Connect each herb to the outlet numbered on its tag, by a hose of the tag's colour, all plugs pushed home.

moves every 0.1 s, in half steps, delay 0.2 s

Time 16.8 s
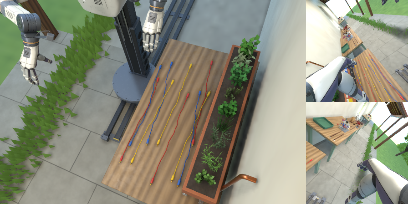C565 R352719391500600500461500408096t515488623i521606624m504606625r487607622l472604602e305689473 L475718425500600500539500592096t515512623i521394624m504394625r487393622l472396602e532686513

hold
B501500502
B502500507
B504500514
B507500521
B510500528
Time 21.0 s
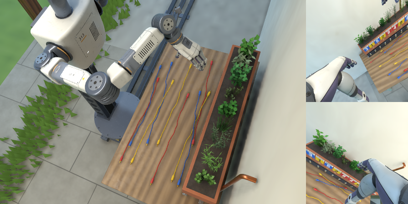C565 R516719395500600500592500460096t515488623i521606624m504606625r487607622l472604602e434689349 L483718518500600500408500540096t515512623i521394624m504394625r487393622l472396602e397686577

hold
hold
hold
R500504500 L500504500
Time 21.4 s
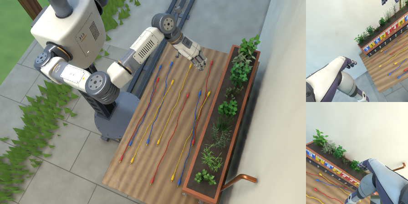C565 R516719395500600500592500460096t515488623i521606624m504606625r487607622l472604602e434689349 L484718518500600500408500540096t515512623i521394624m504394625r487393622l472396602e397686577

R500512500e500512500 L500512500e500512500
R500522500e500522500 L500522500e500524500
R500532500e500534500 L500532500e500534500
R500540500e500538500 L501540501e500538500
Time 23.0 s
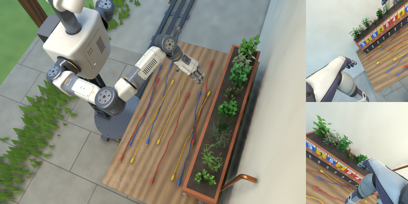C565 R516749395500600500592500460096t515488623i521606624m504606625r487607622l472604602e434718349 L484748518500600500408500540096t515512623i521394624m504394625r487393622l472396602e396714577

R500542500e500542500 L500542500e500542500
R500542500e500542500 L500542500e500542500
R500542500e500542500 L500544500e500542500
R500540500e500542500 L500542500e500542500
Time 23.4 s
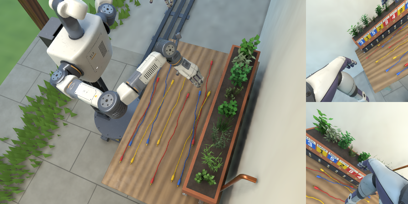C565 R516757395500600500592500460096t515488623i521606624m504606625r487607622l472604602e434725349 L484755518500600500408500540096t515512623i521394624m504394625r487393622l472396602e396721577

R501542499e500542500 L500542500e500542500
R500542500e500540500 L500540500e500542500
R500542500e500542500 L500540500e500542500
R500538500e500540500 L500540500e500542500
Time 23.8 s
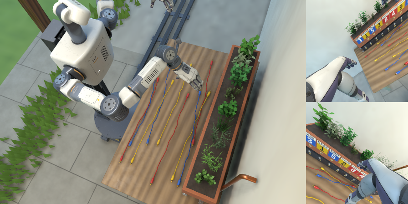C565 R516766395500600500592500460096t515488623i521606624m504606625r487607622l472604602e434733349 L484764518500600500408500540096t515512623i521394624m504394625r487393622l472396602e396730577

R500538500e500540500 L500538500e500540500
R500530500e500536503 L500530500e503538500
R500520500e500526503 L500520500e503530500
R500510500 L500510500
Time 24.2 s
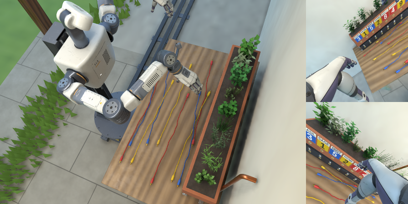C565 R516774395500600500592500460096t515488623i521606624m504606625r487607622l472604602e434742349 L484772518500600500408500540096t515512623i521394624m504394625r487393622l472396602e396738577

hold
hold
hold
hold
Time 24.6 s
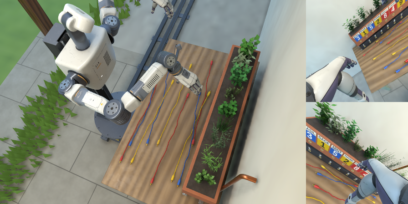C565 R516775395500600500592500460096t515488623i521606624m504606625r487607622l472604602e434745349 L484774518500600500408500540096t515512623i521394624m504394625r487393622l472396602e397742577

L500502500
L503504500
L507510498504504501500e516504503
L513518498510506501500e527508506
L520528496513508501500e539512508
L525534496516510501500e549514509
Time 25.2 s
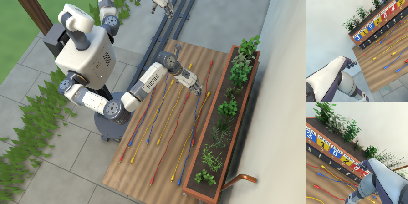C565 R516776395500600500592500460096t515488623i521606624m504606625r487607622l472604602e434745349 L484775518500600502409499542096t515512623i521394624m504394625r487393622l472396602e400743577

L531542493518514500500e560518508
L535548488521516500500e568522508
L539552484523518499500e580532504
L544558478524520497500e586534500
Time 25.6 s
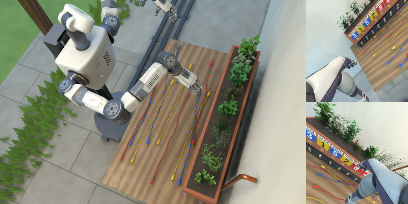C565 R516776395500600500592500460096t515488623i521606624m504606625r487607622l472604602e434745349 L489782517500599512412494547096t515512623i521394624m504394625r487393622l472396602e408745578

L547562472527522494500e592540494
L549562463526524491500e597550488
L549562455525524490500e601562480
L547562445523524489500
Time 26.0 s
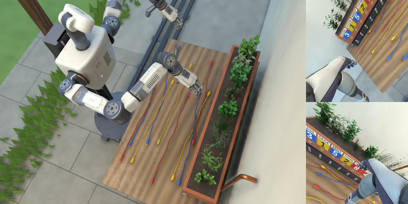C565 R516776395500600500592500460096t515488623i521606624m504606625r487607622l472604602e434745349 L498793514504596529419486558096t515512623i521394624m504394625r487393622l472396602e426752578

L543562437523524486500
L539562427522524485500
L532556419519524482500e586582446
L525550415515522481500
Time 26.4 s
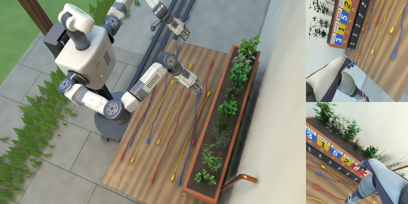C565 R516776395500600500592500460096t515488623i521606624m504606625r487607622l472604602e434745349 L510808502520587544430481569096t515512623i521394624m504394625r487393622l472396602e451769570

L518544411510520480500
L511538407507518480500e557580430
L503530406505516480500e547582429
L495526410502514480500e537578429
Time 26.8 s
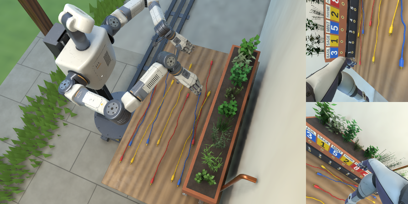C565 R516776395500600500592500460096t515488623i521606624m504606625r487607622l472604602e434745349 L515818484538579548439482577096t515512623i521394624m504394625r487393622l472396602e466786557

L490520416499512480500e527568431
L486512420498508482500e522564434
L483508429498506485500e515558435
L482504439496506486500e508550443
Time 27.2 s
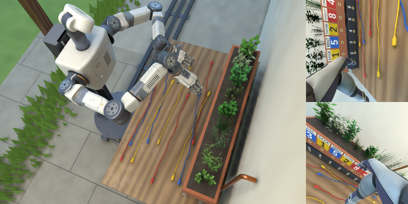C565 R516776395500600500592500460096t515488623i521606624m504606625r487607622l472604602e434745349 L515822465553572545444490582096t515512623i521394624m504394625r487393622l472396602e472801542

L484502448497504489500e506540454
L485500457495504490500e502532462
L488500468495502493500e500526470
L490500481e499518480
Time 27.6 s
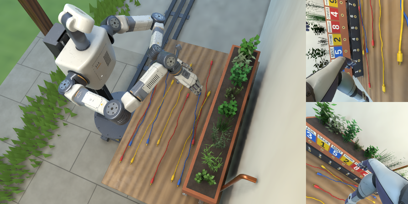C565 R516776395500600500592500460096t515488623i521606624m504606625r487607622l472604602e434745349 L512823454560568541446496584096t515512623i521394624m504394625r487393622l472396602e474809533

L494500489499500499500
hold
hold
hold
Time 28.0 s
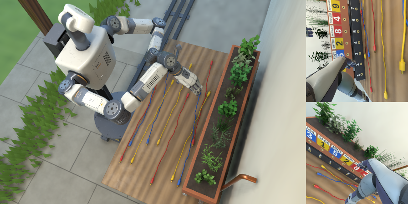C565 R516776395500600500592500460096t515488623i521606624m504606625r487607622l472604602e434745349 L510823448563567539447500585096t515512623i521394624m504394625r487393622l472396602e474813528

hold
R500502503503500500500
R501508511510498501500
R498516520520498499500
R497520530530498500500e495516485
R494522540540498501500e493522481
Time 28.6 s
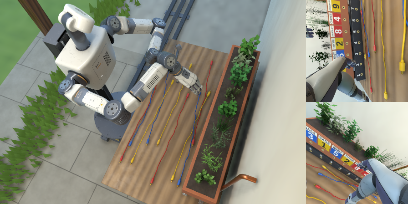C565 R516777397500600505592502461096t515488623i521606624m504606625r487607622l472604602e434748348 L510823448563567539447500585096t515512623i521394624m504394625r487393622l472396602e474813528

R490522550550500502500e492532476
R487520556560502502500e488542471
R485510562571504505500e486546468
R479498565580506507500e481554464
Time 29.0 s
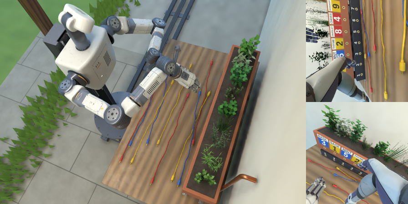C565 R515781405499595530592512463096t515488623i521606624m504606625r487607622l472604602e432752345 L510823448563567539447500585096t515512623i521394624m504394625r487393622l472396602e474813528

R475482561587510511500e477560463
R473466551596514516500e472566462
R474450535602516521500e465566461
R477434514608520527500e460568461
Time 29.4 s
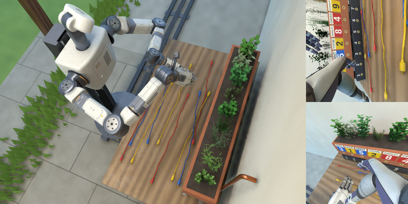C565 R511779420498566575589535472096t515488623i521606624m504606625r487607622l472604602e429762338 L510823448563567539447500585096t515512623i521394624m504394625r487393622l472396602e474813529

R479422487614524532500e450576460
R485418457618526539500e443576462
R490422427620528543500e442568466
R497434398620528546500e435568468
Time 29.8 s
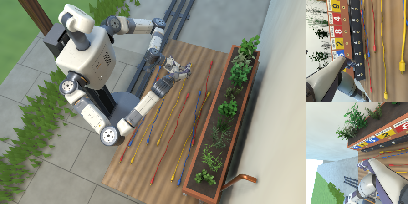C565 R506761424509485599576565503096t515488623i521606624m504606625r487607622l472604602e418780328 L510823448563567539447500585096t515512623i521394624m504394625r487393622l472396602e474813529

R501452370623528549500e429566471
R503478350622528550500
R500506336619530550500
R494534330617530549500 L500500500
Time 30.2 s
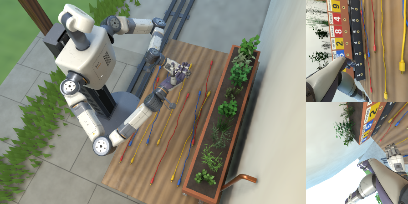C565 R507747400542425551558565549096t515488623i521606624m504606625r487607622l472604602e403792322 L510823448563567539447500585096t515512623i521394624m504394625r487393622l472396602e474813529

R484560335613532548500
R476588341610534548500
R461604358604536545500
R449618374599536543500e424514489
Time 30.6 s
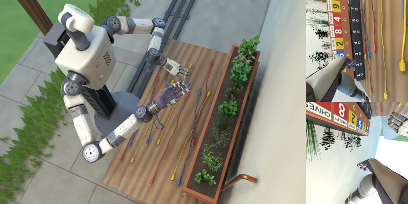C565 R506756362572435475555530578096t515488623i521606624m504606625r487607622l472604602e386801318 L510823448563567539447500585096t515512623i521394624m504394625r487393622l472396602e474813529

R436624394590538540500
R427626413583540539500
R420620434571540537500
R417612449563538535500
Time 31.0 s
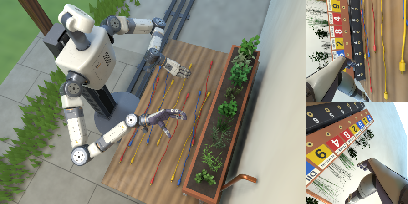C565 R497779338572485432569499573096t515488623i521606624m504606625r487607622l472604602e374803316 L510823448563567539447500585096t515512623i521394624m504394625r487393622l472396602e474813529

R414602464554536532500
R415590475548536530500
R418576483540532528500
R429560490532528524500
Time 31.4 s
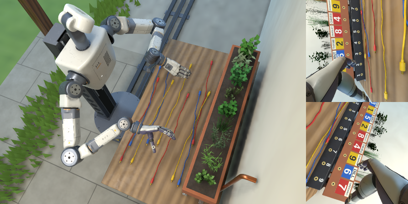C565 R478804326549536420587489548096t515488623i521606624m504606625r487607622l472604602e362802315 L510823448563567539447500585096t515512623i521394624m504394625r487393622l472396602e474813529

R439548493525524520500
R450536498518520516500
R463526499511514512500
R479514500506508508500
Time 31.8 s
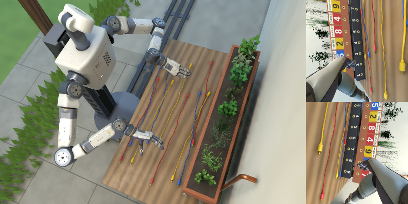C565 R462819323524561425596496527096t515488623i521606624m504606625r487607622l472604602e355800315 L510823448563567539447500585096t515512623i521394624m504394625r487393622l472396602e474813529

R492506500
hold
hold
hold
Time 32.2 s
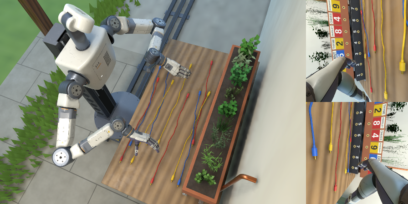C565 R456823323515567427598500520096t515488623i521606624m504606625r487607622l472604602e354799315 L510823448563567539447500585096t515512623i521394624m504394625r487393622l472396602e474813528

hold
Li499500500m500513500r500505501
Li496500500m500539491r500528499l501515506
Li495500500m501556468r501560478l505546502
Li496500500m502546454r502558452l507563477
Lm502522460r504533448l506546454
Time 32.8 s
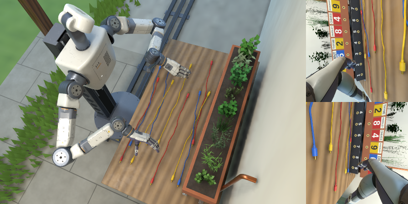C565 R456823324515567427598500520096t515488623i521606624m504606625r487607622l472604602e354799315 L510823448563567539447500585089t515512623i519395624m504422621r487413622l473405607e474813528

Lr502507467l503517460
Ll501500478
Lr500500498
Lr500500499
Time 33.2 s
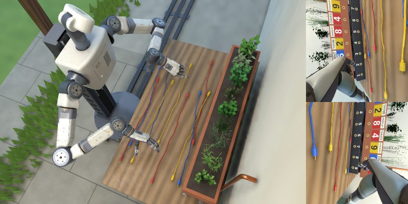C565 R456823324515567427598500520096t515488623i521606624m504606625r487607622l472604602e354799315 L510823448563567539447500585072t515512623i516395624m506456576r490460569l478462567e474813528

Ri499500500m500487500r500495501 Ll500500499
Ri496500500m500461491r500472499l501485506
Ri495500500m501444468r501440477l505454502
Ri496500500m502454454r502442452l507437477
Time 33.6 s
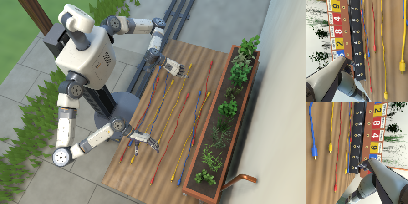C565 R456823324515567427598500520096t515488623i521606624m504603625r487606622l472604602e354799315 L510823448563567539447500585072t515512623i516395624m506456574r490460566l479461560e474813528

Rm502478460r505467448l506454454
Rr502492472l504482458
hold
Rr500500498l501500496
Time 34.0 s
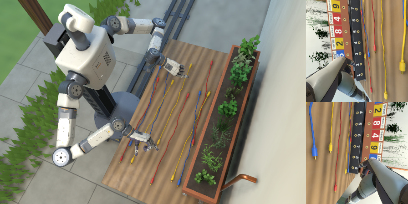C565 R456823324515567427598500520072t515488623i516605624m506544581r490540578l478539582e354799315 L510823448563567539447500585072t515512623i516395624m506456574r490460566l478461560e474813528

R504502496t500505501i499491501r500501496l501501498 L504502496500498500500t500491501i499514501
R513508485501504499500 L512508489500492500500t500488501i499517499
R528518469501510499500t500507501l500501498 L527518479500482500500t500487501i500515496
R547528451500514500500t500510502i500492502m500500499r500500498 L543528464500472500500t500490497i501514483
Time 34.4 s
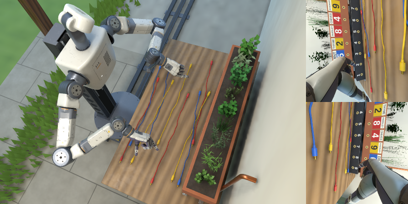C565 R457823323515567427598500520066t515491624i515600625m506544574r490540568l479539561e354800315 L510823448562567540446500584062t515507624i515404625m506456574r490460566l478461560e474814527

R560536436500518500500t500503500i500500501m499500500r500500499 L554536452501464499500t500489490i501511484
R564538431500520500500i500502500m499500500 L560538449501462499500t501487483i501509489
R566538430500520500500t500498499m500500501 L560538449500460500500i501509497
R564538431500518500500 L558538450499460499500t501489491i501505500
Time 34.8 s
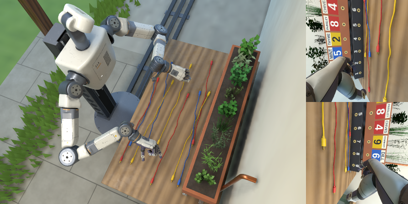C565 R467829312507567426600500509056t515498625i515594626m506544574r490540566l479539560e364807318 L519829441552567553429500571037t516491618i516423609m506456574r490460566l478461560e476818509

R563538433499518499500 L560538449500460497500t501489497i501505500
R563538430499520499500 L560538449501462499500t500496499i501505499m500500499r500500499l500500499
R559534437499518499500 L553534453500466500500t499503500i500502500m499500500r499500500
R546526452499514499500 L541526467499474499500t499500500m499500500r500500501
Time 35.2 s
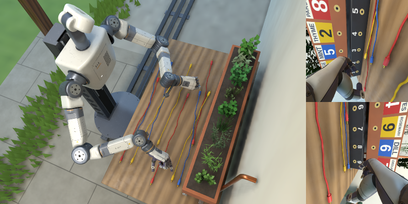C565 R479837298496567426600500495059t515497624i515597625m506544575r490540566l479539560e378813323 L531837431535567566412500547019t517477607i517430608m506456574r490460566l478461560e477818487

R528514472499508499500 L526518480499484499500t500498500m500500501r500500501l501500500
R511504488 Lt501496500
L503502497499498499500t501493498i501507498m501500499r500500499
Lt501498500i499500500m500500499
